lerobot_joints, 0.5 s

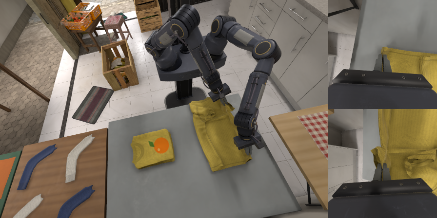R joints -39 60 -5 110 29 -6 1, 417 113 87, 30 38 -88, 12 -93 -36, 3. L joints 4 79 30 55 -86 52 54, 716 117 63, 43 16 -89, 7 -99 -14, 3. Torso joints 573. Base. Camera 866 -241 911, -53 -1 -85, 20 97 -14
{"right_j1.pos": -38.6, "right_j2.pos": 59.6, "right_j3.pos": -5.4, "right_j4.pos": 110.0, "right_j5.pos": 28.7, "right_j6.pos": -6.2, "right_j7.pos": 0.7, "right_grip.pos": 3, "left_j1.pos": 4.3, "left_j2.pos": 78.6, "left_j3.pos": 29.5, "left_j4.pos": 55.5, "left_j5.pos": -86.1, "left_j6.pos": 52.1, "left_j7.pos": 54.5, "left_grip.pos": 3, "t1.pos": 572.6, "forward.pos": 0.0, "left.pos": 0.0, "turn_left.pos": 0.0}

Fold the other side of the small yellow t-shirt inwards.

{"right_j1.pos": -7.7, "right_j2.pos": 59.1, "right_j3.pos": 14.4, "right_j4.pos": 118.5, "right_j5.pos": 8.1, "right_j6.pos": -17.6, "right_j7.pos": -4.7, "right_grip.pos": 1, "left_j1.pos": -2.4, "left_j2.pos": 82.1, "left_j3.pos": 25.6, "left_j4.pos": 51.5, "left_j5.pos": -88.6, "left_j6.pos": 56.6, "left_j7.pos": 61.1, "left_grip.pos": 0, "t1.pos": 572.5, "forward.pos": 0.0, "left.pos": 0.0, "turn_left.pos": 0.0}
